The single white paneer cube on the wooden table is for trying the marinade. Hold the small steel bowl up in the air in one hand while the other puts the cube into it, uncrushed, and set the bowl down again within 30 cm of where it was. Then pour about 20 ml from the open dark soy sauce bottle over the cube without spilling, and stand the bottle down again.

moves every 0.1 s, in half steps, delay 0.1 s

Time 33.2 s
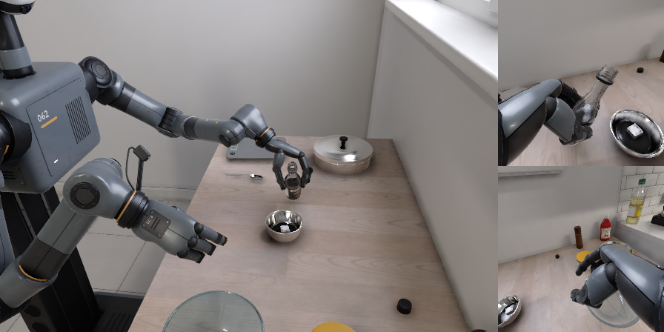C530 R477612377547575547571500429015t516524623i525569625m506544575r487540567e372640370 L527641465512586451401509492037t516482624i526430625m506427625r485430621e426625539

L528502529472480498500i498520494m500514496
L529502529470480496500
L529504529470480496500
L527504527470478498500
L527502527470478498500
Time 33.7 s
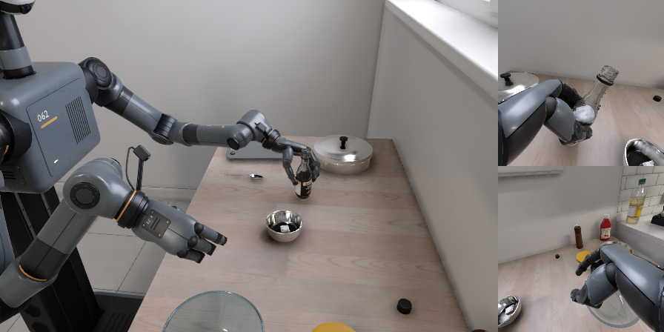C530 R477612377547575547571500429015t516524623i525569625m506544575r487540567e372640370 L536641472524569432404505471037t516482624i526430625m506427625r485430621e421631536

L527504527472480498500e488514487
L521506523476484497500
L516510518482488497500
L509516510489492499500
L505518503
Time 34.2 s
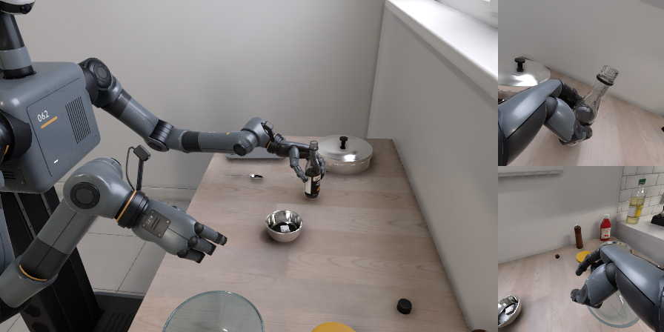C530 R477612377547575547571500429015t516524623i525569625m506544575r487540567e372640370 L541643478535555424409500458037t516482624i526430625m506427625r485430621e418634533

L501514502
L500508500
L500504500500498500500
hold
hold
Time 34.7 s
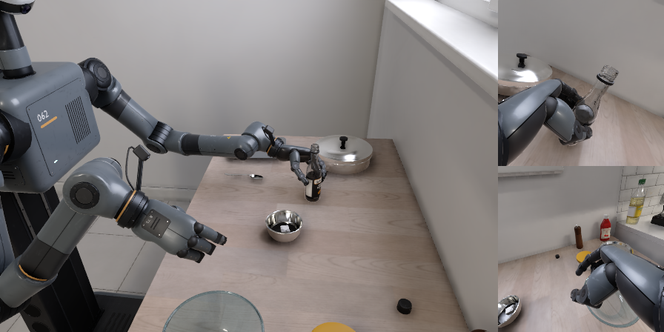C530 R477612377547575547571500429015t516524623i525569625m506544575r487540567e372640370 L542646478536554424410500457037t516482624i526430625m506427625r485430621e418635531

hold
hold
hold
hold
hold
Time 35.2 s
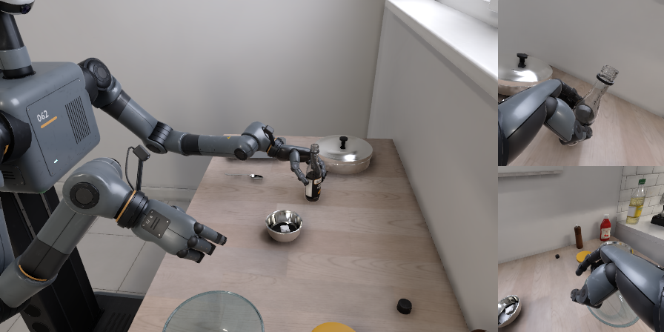C530 R477612377547575547571500429015t516524623i525569625m506544575r487540567e372640370 L542646478536554424410500457037t516482624i526430625m506427625r485430621e418635531

hold
hold
hold
hold
hold
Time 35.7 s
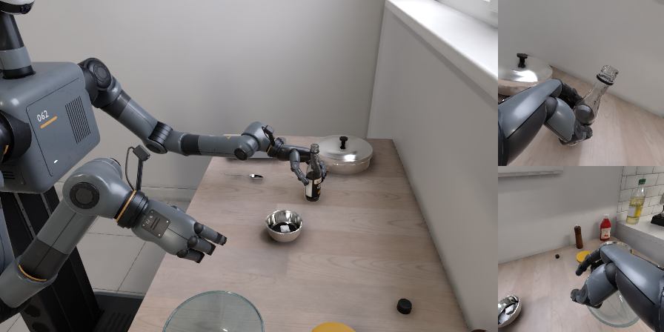C530 R477612377547575547571500429015t516524623i525569625m506544575r487540567e372640370 L542646478536554424410500457037t516482624i526430625m506427625r485430621e418635531

hold
hold
hold
hold
hold
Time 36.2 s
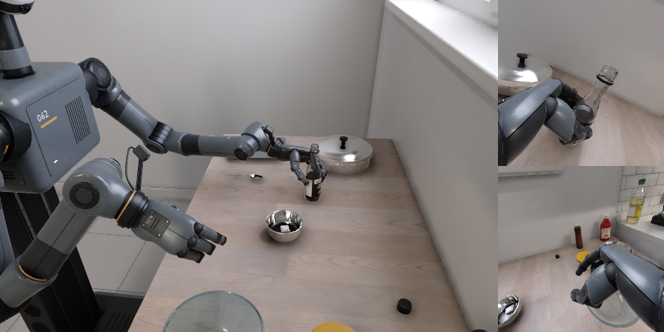C530 R477612377547575547571500429015t516524623i525569625m506544575r487540567e372640370 L542646478536554424410500457037t516482624i526430625m506427625r485430621e418635531

hold
hold
hold
hold
hold
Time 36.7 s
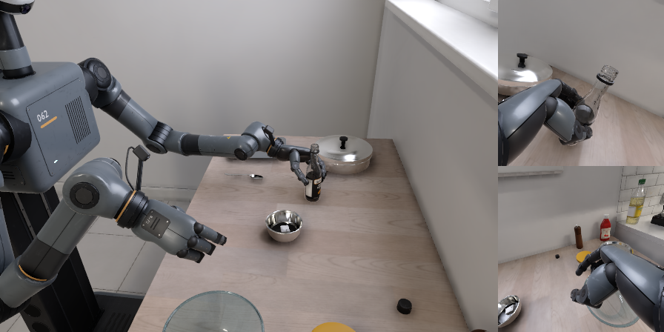C530 R477612377547575547571500429015t516524623i525569625m506544575r487540567e372640370 L542646478536554424410500457037t516482624i526430625m506427625r485430621e418635531

hold
hold
hold
hold
hold
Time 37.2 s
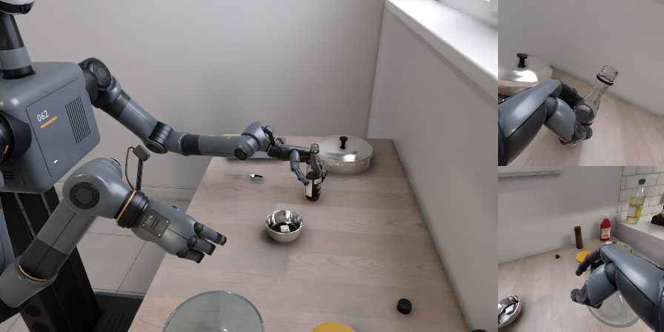C530 R477612377547575547571500429015t516524623i525569625m506544575r487540567e372640370 L542646478536554424410500457037t516482624i526430625m506427625r485430621e418635531

hold
hold
hold
hold
hold
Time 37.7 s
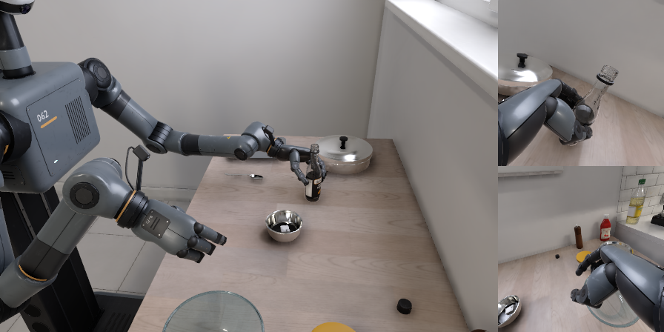C530 R477612377547575547571500429015t516524623i525569625m506544575r487540567e372640370 L542646478536554424410500457037t516482624i526430625m506427625r485430621e418635531

hold
hold
hold
hold
hold
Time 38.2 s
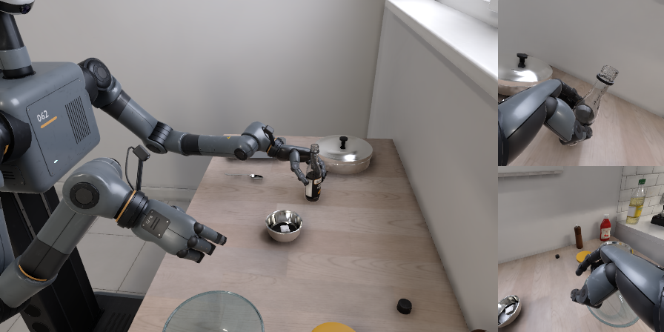C530 R477612377547575547571500429015t516524623i525569625m506544575r487540567e372640370 L542646478536554424410500457037t516482624i526430625m506427625r485430621e418635531

hold
hold
hold
hold
hold
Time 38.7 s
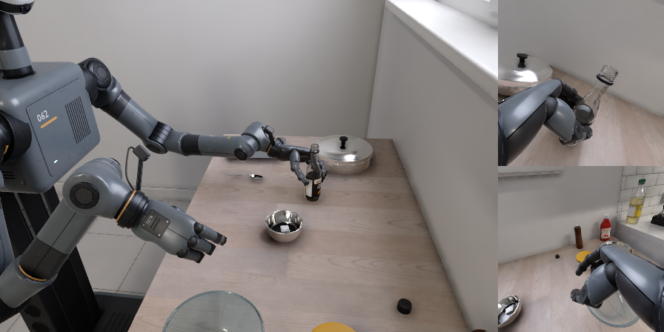C530 R477612377547575547571500429015t516524623i525569625m506544575r487540567e372640370 L542646478536554424410500457037t516482624i526430625m506427625r485430621e418635531

hold
hold
hold
hold
hold
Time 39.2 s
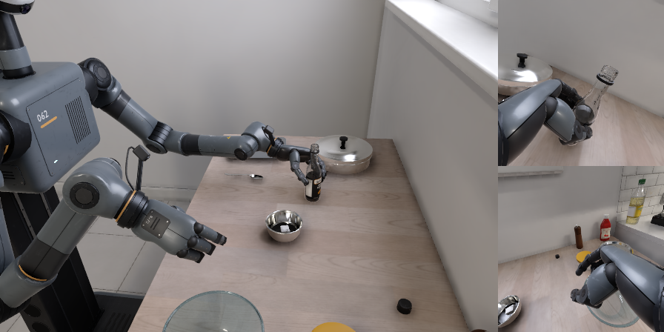C530 R477612377547575547571500429015t516524623i525569625m506544575r487540567e372640370 L542646478536554424410500457037t516482624i526430625m506427625r485430621e418635531

hold
hold
hold
hold
hold
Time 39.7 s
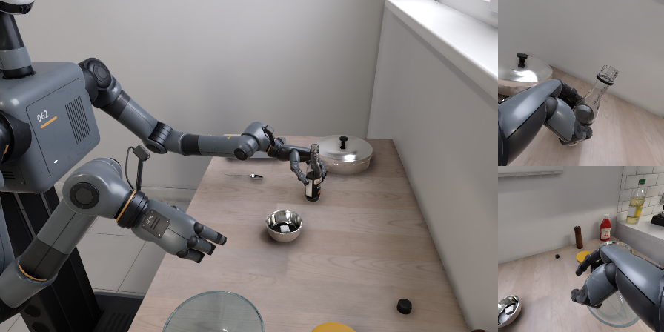C530 R477612377547575547571500429015t516524623i525569625m506544575r487540567e372640370 L542646478536554424410500457037t516482624i526430625m506427625r485430621e418635531

hold
hold
hold
hold
hold
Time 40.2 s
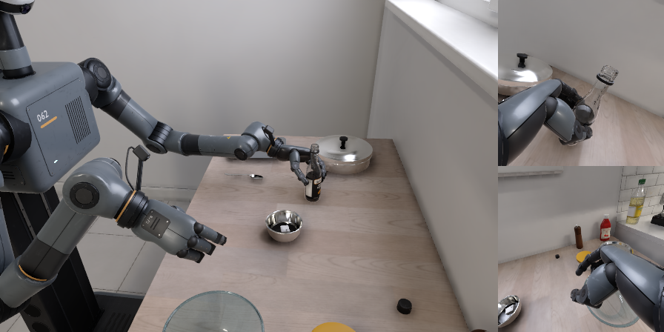C530 R477612377547575547571500429015t516524623i525569625m506544575r487540567e372640370 L542646478536554424410500457037t516482624i526430625m506427625r485430621e418635531

hold
hold
hold
hold
hold
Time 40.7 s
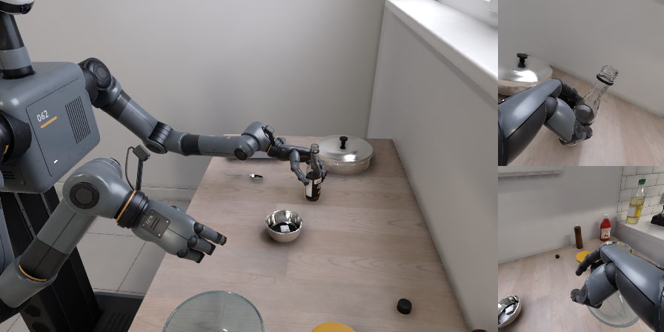C530 R477612377547575547571500429015t516524623i525569625m506544575r487540567e372640370 L542646478536554424410500457037t516482624i526430625m506427625r485430621e418635531

hold
hold
hold
hold
hold
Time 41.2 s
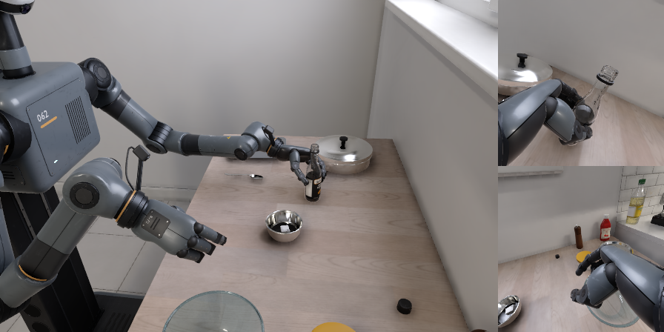C530 R477612377547575547571500429015t516524623i525569625m506544575r487540567e372640370 L542646478536554424410500457037t516482624i526430625m506427625r485430621e418635531

hold
hold
Lt503465490
hold
hold
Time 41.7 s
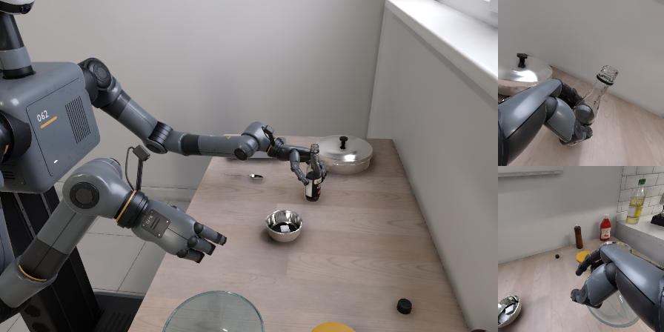C530 R477612377547575547571500429015t516524623i525569625m506544575r487540567e372640370 L542646478536554424410500457037t516482624i526430625m506427625r485430621e418635531

hold
hold
hold
hold
hold
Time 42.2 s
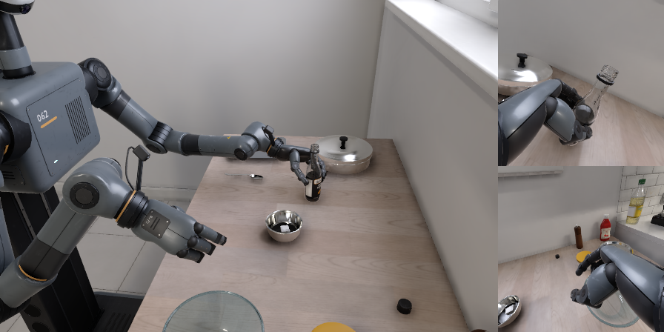C530 R477612377547575547571500429015t516524623i525569625m506544575r487540567e372640370 L542646478536554424410500457037t516482624i526430625m506427625r485430621e418635531

hold
hold
hold
hold
L500500500
